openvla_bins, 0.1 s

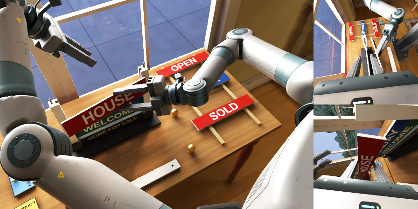R -123 -16 858, -94 8 32, 25 80 54, 57. L -208 -142 768, 49 30 82, 49 69 -54, 34. Base. Camera 951, -2 -61 -79

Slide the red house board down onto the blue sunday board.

125 113 123 143 124 138 94 128 128 128 128 128 128 68 128 128 128
